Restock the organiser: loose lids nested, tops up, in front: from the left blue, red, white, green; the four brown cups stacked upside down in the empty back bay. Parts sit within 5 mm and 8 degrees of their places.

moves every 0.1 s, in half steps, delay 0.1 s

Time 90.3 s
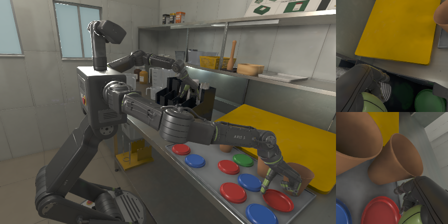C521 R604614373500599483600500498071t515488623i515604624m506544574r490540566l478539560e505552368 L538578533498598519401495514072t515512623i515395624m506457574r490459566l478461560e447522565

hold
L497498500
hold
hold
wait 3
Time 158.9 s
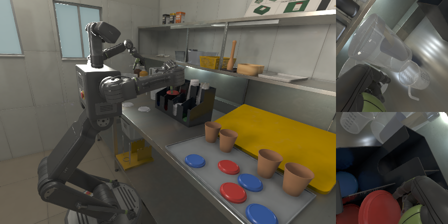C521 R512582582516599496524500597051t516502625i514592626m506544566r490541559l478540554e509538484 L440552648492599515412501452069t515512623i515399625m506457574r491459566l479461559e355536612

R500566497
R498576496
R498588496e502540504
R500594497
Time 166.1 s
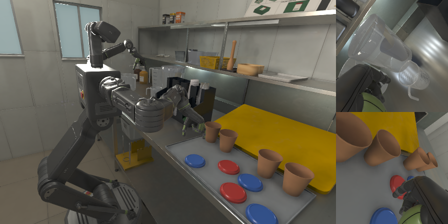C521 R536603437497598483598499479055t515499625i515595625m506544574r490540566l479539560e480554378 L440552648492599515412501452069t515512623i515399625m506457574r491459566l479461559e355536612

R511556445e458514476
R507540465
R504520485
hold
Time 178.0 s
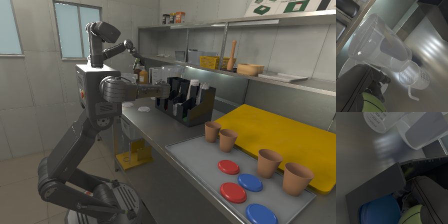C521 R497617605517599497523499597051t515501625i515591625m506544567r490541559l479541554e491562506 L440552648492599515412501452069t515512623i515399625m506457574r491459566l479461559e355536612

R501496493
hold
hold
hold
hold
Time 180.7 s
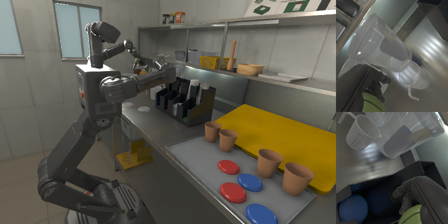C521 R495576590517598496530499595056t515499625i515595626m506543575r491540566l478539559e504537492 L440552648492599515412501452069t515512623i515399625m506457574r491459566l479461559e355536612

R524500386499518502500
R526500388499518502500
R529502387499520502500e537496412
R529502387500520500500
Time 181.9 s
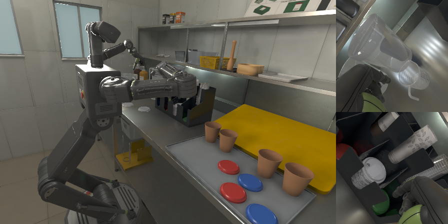C521 R515578519514599490566499576056t515499625i515595626m506543575r491540566l478539559e516540429 L440552648492599515412501452069t515512623i515399625m506457574r491459566l479461559e355536612

R544508394497518500500e472518398
R546508398500518500500e463520402
R548510398500518500500e457524404
R550510399500518500500e450520412
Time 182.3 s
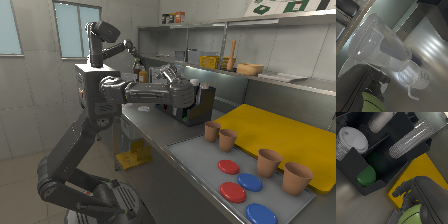C521 R525580497512599488575499566056t515499625i515595626m506543575r491540566l478539559e508544407 L440552648492599515412501452069t515512623i515399625m506457574r491459566l479461559e355536612

R550510399500518500500
R553512402500518500500
R555514403497518500500
R557516403497518500500
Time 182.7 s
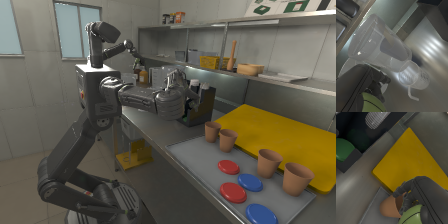C521 R536583475510599487583499555056t515499625i515595626m506543575r491540566l478539559e496548391 L440552648492599515412501452069t515512623i515399625m506457574r491459566l479461559e355536612

R558516405500518500500
R558520405500518500500
R559522407498518499500
R561524408498518499500
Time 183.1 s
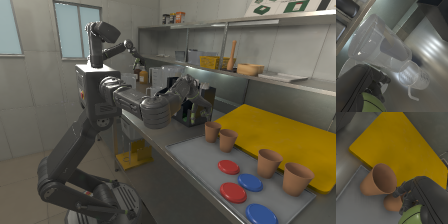C521 R548587454508599485590500544056t515499625i515595626m506543575r491540566l478539559e486551382 L440552648492599515412501452069t515512623i515399625m506457574r491459566l479461559e355536612

R563528412500518500500
R562534413501516498500
R559542417501514498500
R558550421500510500500
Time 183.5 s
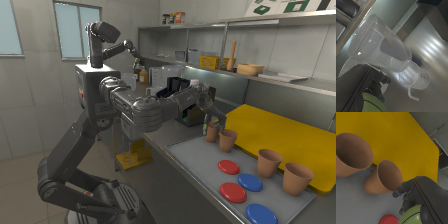C521 R562594435506599484595499532056t515499625i515595626m506543575r491540566l478539559e482551379 L440552648492599515412501452069t515512623i515399625m506457574r491459566l479461559e355536612

R553558430
R543566443498502499500
R532564457
R520552472
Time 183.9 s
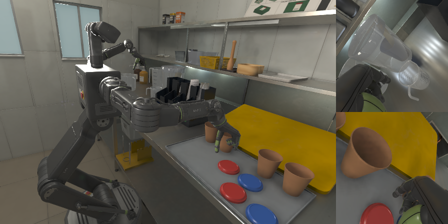C521 R572608421505598483596500529056t515499625i515595626m506543575r491540566l478539559e483551380 L440552648492599515412501452069t515512623i515399625m506457574r491459566l479461559e355536612

R511532486501500498500
R504512495
hold
hold
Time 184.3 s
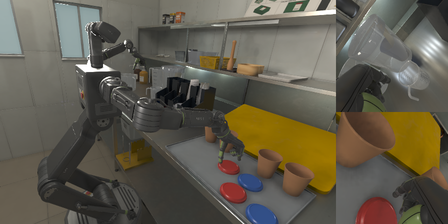C521 R575614418506599484596499529056t515499625i515595626m506543575r491540566l478539559e484552381 L440552648492599515412501452069t515512623i515399625m506457574r491459566l479461559e355536612

hold
hold
R497498500
R498498503
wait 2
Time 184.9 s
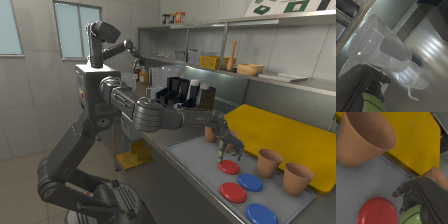C521 R575614418506599484596499529056t515499625i515595626m506543575r491540566l478539559e483552380 L440552648492599515412501452069t515512623i515399625m506457574r491459566l479461559e355536612

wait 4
R498500499
R497504495
R496506492
R498506490
R498506490
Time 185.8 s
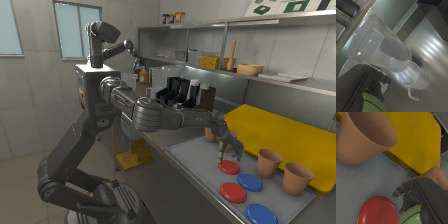C521 R574615417506598484596499529056t515499625i515595626m506543575r491540566l478539559e483552380 L440552648492599515412501452069t515512623i515399625m506457574r491459566l479461559e355536612

R498506493
R498506493
R498508496
R498508499
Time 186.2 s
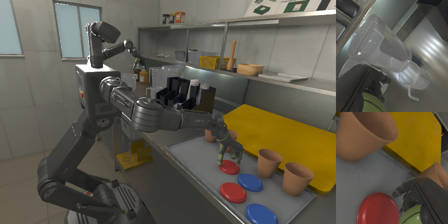C521 R574617416506598484596499529056t515499625i515595626m506543575r491540566l478539559e483552380 L440552648492599515412501452069t515512623i515399625m506457574r491459566l479461559e355536612

R499508502
R499508502
R497508500
R498508499
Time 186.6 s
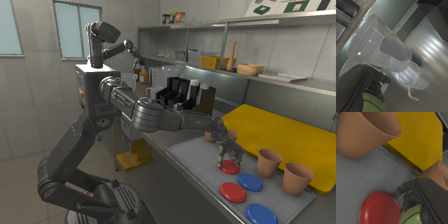C521 R574619416506598484596499529056t515498625i515595626m506543575r491540566l478539559e483552380 L440552648492599515412501452069t515512623i515399625m506457574r491459566l479461559e355536612

R498498499
Ri500499500
Rt501501500
hold
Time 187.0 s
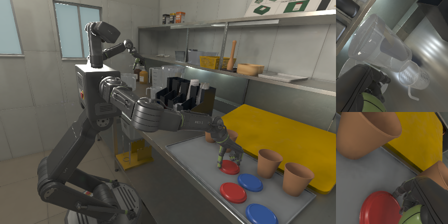C521 R574619416506598484596499529056t515498624i515595625m506543575r491540566l478539559e483552380 L440552648492599515412501452069t515512623i515399625m506457574r491459566l479461559e355536612

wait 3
R498498499t500506500i500495500
R498496499
Ri500495500
Rm500500499
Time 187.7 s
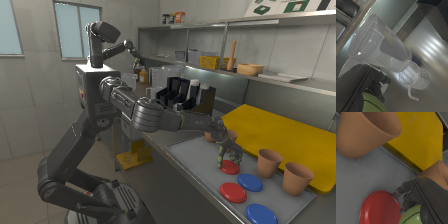C521 R574619415506598484596499529052t515501624i515593625m506543575r491540566l478539559e483552380 L440552648492599515412501452069t515512623i515399625m506457574r491459566l479461559e355536612

Rt500506501i501494501m500500497r499500498l501501498
Rr500500497
Rt500508501i500492501m500500497r500500497l501500497
Rm500500497r500500497l500500498
Rm500500497r500500497l500500498
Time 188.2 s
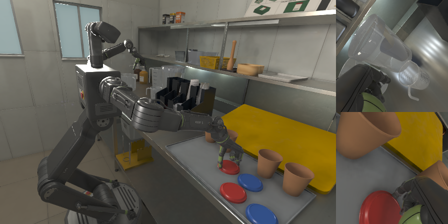C521 R574619415506598484596499529051t515502625i515592625m506543572r490540563l479539557e483552380 L440552648492599515412501452069t515512623i515399625m506457574r491459566l479461559e355536612

hold
Rm500500497r500501498l500501498
R500496500
R500492500
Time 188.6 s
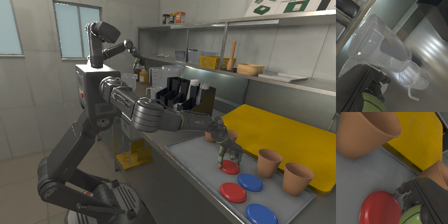C521 R574619415506598484596499529051t515502625i514592625m506544567r490541560l479540554e483552380 L440552648492599515412501452069t515512623i515399625m506457574r491459566l479461559e355536612

R500488500
R497482500
R497476500
R496466505499498502500
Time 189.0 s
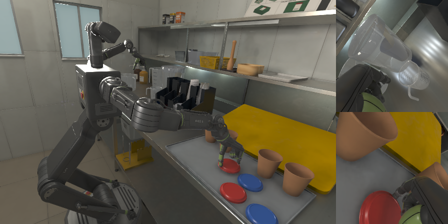C521 R574616415506598484596499528051t515502625i514592625m506544567r490541559l479540554e483551380 L440552648492599515412501452069t515512623i515399625m506457574r491459566l479461559e355536612

R492446514499494502500
R484426526500490500500
R476418542500484500500
R468420559500482500500
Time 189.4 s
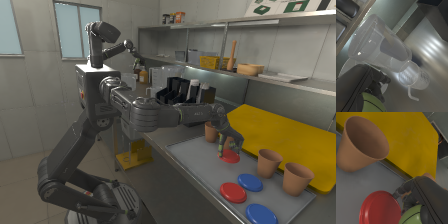C521 R571602421507598484593500536051t515502625i514592625m506544567r490541559l479540554e481551379 L440552648492598515412501452069t515512623i515399625m506457574r491459566l479461559e355536612

R461430574500480500500
R457442583500480500500
R453452591500480500500
R452460592500480500500
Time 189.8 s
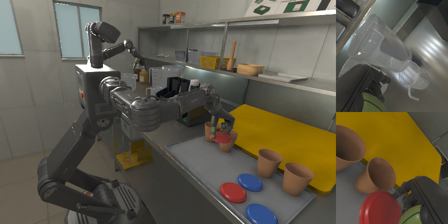C521 R564590436509598485588499547051t515502625i514592625m506544567r490541559l479540554e482550380 L440552648492599515412501452069t515512623i515399625m506457574r491459566l479461559e355536612

R451466594500480500500
R451468594502480501500
R451472597502480501500
R451476597500480500500
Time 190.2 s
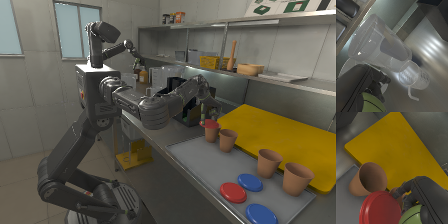C521 R553582460511598487579499561051t515502625i514592625m506544567r490541559l479540554e491550386 L440552648492599515412501452069t515512623i515399625m506457574r491459566l479461559e355536612

R450480598500480500500e548492546 Le500502500
R450482598500480500500e548488552
R453482598500480500500
R453484598502480501500
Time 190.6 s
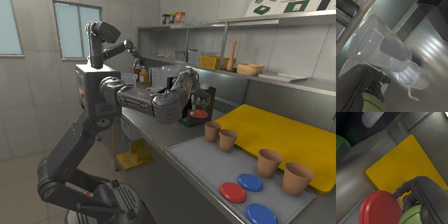C521 R543579481513598488569500573051t515502625i514592625m506544567r490541559l479540554e501548397 L440552648492599515412501452069t515512623i515399625m506457574r491459566l479461559e355536612

R451484599502480501500
R451488599502480501500
R453488598500480500500
R454490599500480500500e538486584
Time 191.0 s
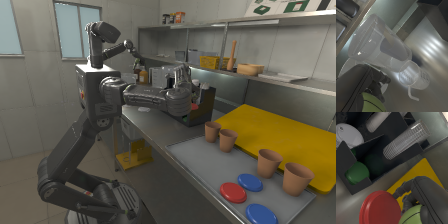C521 R533576503514598490557500582051t515502625i514592625m506544567r490541559l479540554e512547413 L440552648492599515412501452069t515512623i515399625m506457574r491459566l479461559e355536612

R454490599503480500500e531484589
R454490599503480500500e525482594
R457492599502480501500
R458494600500480500500
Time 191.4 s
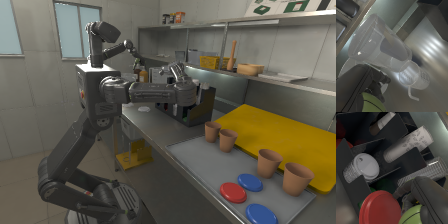C521 R523574526515599493544500590051t515502625i514592625m506544567r490541559l479540554e518543433 L440552648492599515412501452069t515512623i515399625m506457574r491459566l479461559e355536612

R458496600500480500500
R458496600503480500500
R461496600503482500500
R463496601503484500500e487490600
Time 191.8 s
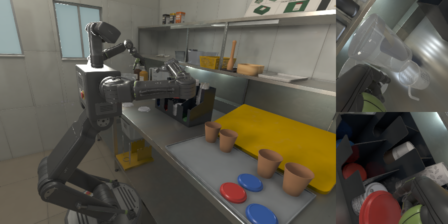C521 R516574546516599495532500595051t515502625i514592625m506544567r490541559l479540554e519543449 L440552648492599515412501452069t515512623i515399625m506457574r491459566l479461559e355536612

R466498603500486500500
R472500603501490498500
R483502599
R494504587
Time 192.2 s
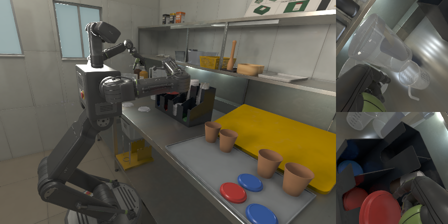C521 R509574571517598496524500597051t515502625i514592625m506544567r490541559l479540554e513541476 L440552648492599515412501452069t515512623i515399625m506457574r491459566l479461559e355536612

R500502564502500501500
R506500538
R504498514
hold
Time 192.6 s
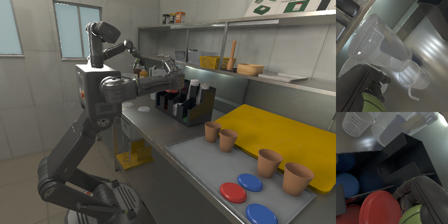C521 R509575582516599496524500597051t515502625i514592625m506544567r490541559l479540554e509542485 L440552648492599515412501452069t515512623i515399625m506457574r491459566l479461559e355536612

hold
R501498496501500498500
R501498498
hold
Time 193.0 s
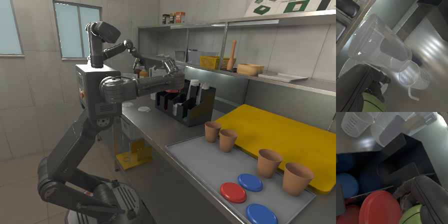C521 R509575581517599496524500597051t515502625i514592625m506544567r490541559l479540554e509542485 L440552648492599515412501452069t515512623i515399625m506457574r491459566l479461559e355536612

hold
hold
R502502497
R507508498
R510520500
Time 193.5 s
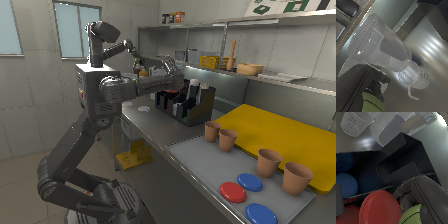C521 R510576582517599496524499597051t515502625i514592625m506544567r490541559l479540554e509542485 L440552648492599515412501452069t515512623i515399625m506457574r491459566l479461559e355536612

R512532502501500498500
R507544501e502518501
R501554498
R498564496
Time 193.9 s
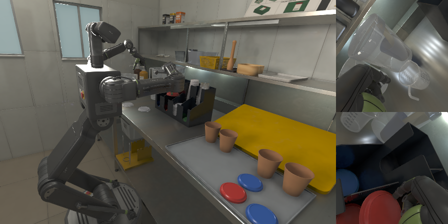C521 R512584583518598497524499597051t515502625i514592625m506544567r490541559l479540554e510545484 L440552648492599515412501452069t515512623i515399625m506457574r491459566l479461559e355536612

R498574496
R500584497
R500590497
R500576497e497534500
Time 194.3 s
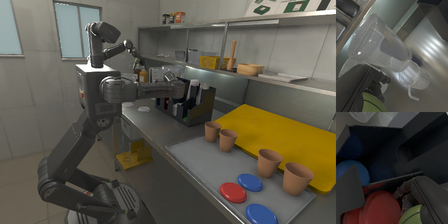C521 R512601582518598497524499597051t515502625i514592625m506544567r490541559l479540554e510554484 L440552648492599515412501452069t515512623i515399625m506457574r491459566l479461559e355536612

R500558497e496526502
R500538497500498500500
R498528496
R500518497
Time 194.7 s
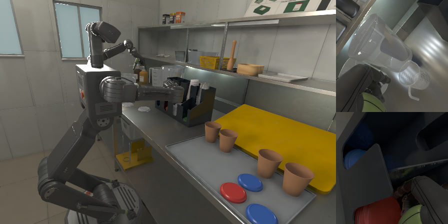C521 R512614582518598496523499597051t515502625i514592625m506544567r490541559l479540554e509561484 L440552648492599515412501452069t515512623i515399625m506457574r491459566l479461559e355536612

R500510497
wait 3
R500498497
hold
R501498496
hold
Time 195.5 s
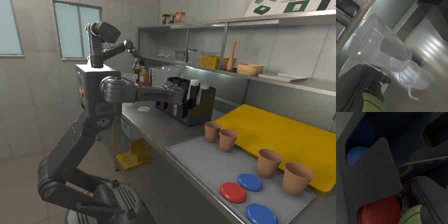C521 R512616582518598496523499597051t515502625i514592625m506544567r490541559l479540554e509562484 L440552648492599515412501452069t515512623i515399625m506457574r491459566l479461559e355536612

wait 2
Rt500507500i501493500
Rt500503500i501497500
R500496497t500499500i500501500
Rt500498500i499502500
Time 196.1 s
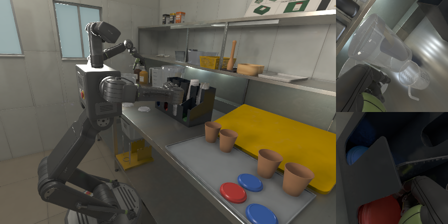C521 R512616582518598496523499597051t515501624i515592625m506544567r490541559l479540554e509562483 L440552648492599515412501452069t515512623i515399625m506457574r491459566l479461559e355536612

Rt500496500i499504500
Rt500494500i500506500m500500502r500500502l500500502
Rm500500505
Rm500500506l500500503
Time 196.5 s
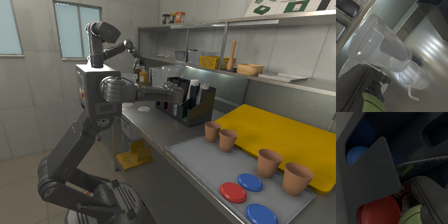C521 R512615582518598496523499597060t515496624i514598625m506543568r490541561l478540555e509562484 L440552648492599515412501452069t515512623i515399625m506457574r491459566l479461559e355536612

Rm500500505r500500502
R498494496t500501500i500498500m500500503r500499505l501499504
R498488496t500506501i500494501m500500501r500499503l501499502
R500474497t500503500i500497500m500500501r500499503l500499502
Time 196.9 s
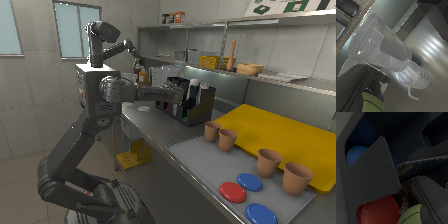C521 R512615582518598496523499597062t515495624i515599625m506543573r490541563l478540558e510562483 L440552648492599515412501452069t515512623i515399625m506457574r491459566l479461559e355536612

R501452498502502501500t500504501i500496501m500500499r499500500l500499500
R500430497t500498500i500501500m500500501r500500501
R500408497t500503500i500496500m500500499r500500499l500500499e502450504
R498394496t500504500i500495500m500500497r500500497l501500498e501442506
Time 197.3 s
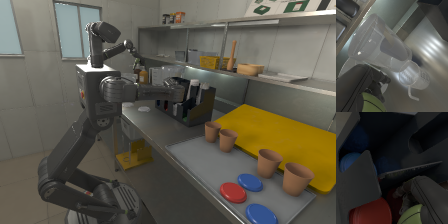C521 R512606582517599497524499597055t515498625i515594626m506543574r490540566l479539559e510558483 L440552648492599515412501452069t515512623i515399625m506457574r491459566l479461559e355536612

R495390493l501500497e497438507
R490400484498502499500t500498499i500504499m500500502r500500502l500500501e497446500
R483422463498506499500m500500503r500500502
R482444439500512500500r500500502
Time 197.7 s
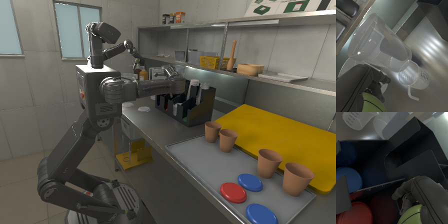C521 R510582580517598496525499597052t515501625i515593626m506543573r490540565l479539558e511544482 L440552648492599515412501452069t515512623i515399625m506457574r491459566l479461559e355536612

R487478413500520500500
R496496397500528500500
R500506388500530500500
R504510386500532500500e520496424
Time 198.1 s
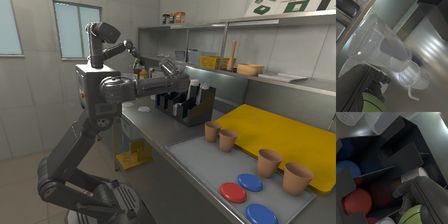C521 R508578562517598494540499592055t515499624i515595625m506543574r490540566l478539559e516542467 L440552648492599515412501452069t515512623i515399625m506457574r491459566l479461559e355536612

R509512387499532502500e516498423
R512512386499532502500e511502422
R513514385499532502500e508504417
R516514384499534502500
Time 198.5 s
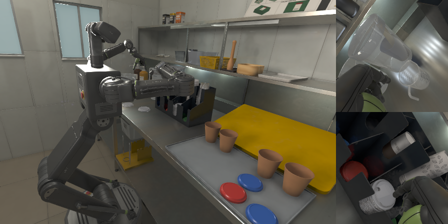C521 R510580538515598491560498580055t515499624i515595625m506543574r490540566l478539559e519542449 L440552648492599515412501452069t515512623i515399625m506457574r491459566l479461559e355536612

R519514387499532502500
R522514387499532502500
R523514388500532500500
R526514390498532499500
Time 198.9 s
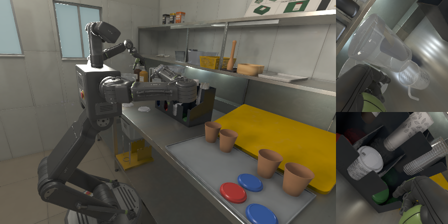C521 R514583514511599488577499563055t515499624i515595625m506543574r490540566l478539559e517545429 L440552648492599515412501452069t515512623i515399625m506457574r491459566l479461559e355536612

R531514391497532500500e474508405
R535514392499532502500e464508407
R537514393499532502500e458510405
R538514395500532500500
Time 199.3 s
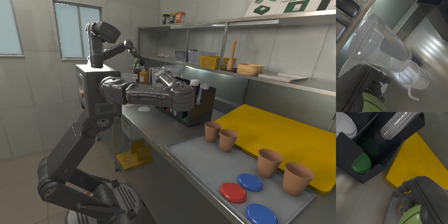C521 R519586493509599486589499546055t515499624i515595625m506543574r490540566l478539559e512546414 L440552648492599515412501452069t515512623i515399625m506457574r491459566l479461559e355536612

R542514396498532499500
R547516397498532499500
R549516401499532502500
R553514402500532500500
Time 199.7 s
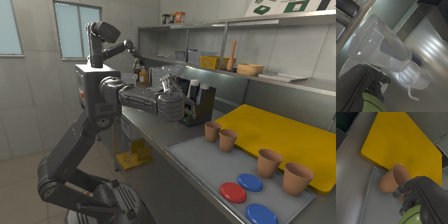C521 R530590468504599484598499521055t515499624i515595625m506543574r490540566l478539559e497550392 L440552648492599515412501452069t515512623i515399625m506457574r491459566l479461559e355536612

R555516403498532499500
R558516405498532499500
R561516408500532500500
R564518410500532500500
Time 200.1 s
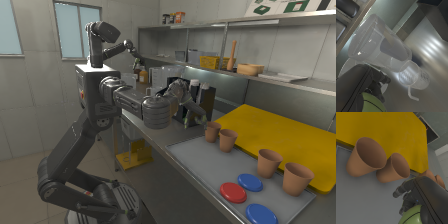C521 R542594447500599483600500497055t515499624i515595625m506543574r490540566l478539559e487551383 L440552648492599515412501452069t515512623i515399625m506457574r491459566l479461559e355536612

R566518412498532499500
R569518414498530499500
R572520414498530499500
R572522417500532500500
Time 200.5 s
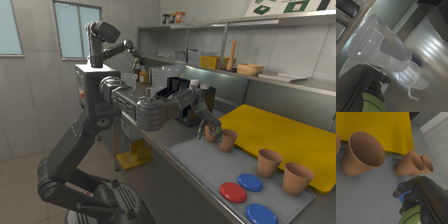C521 R556598428496598483597500474055t515499624i515595625m506543574r490540566l478539559e486551382 L440552648492599515412501452069t515512623i515399625m506457574r491459566l479461559e355536612

R575522419501530498500
R575524422500526497500
R576528425498518499500
R575532429498510499500
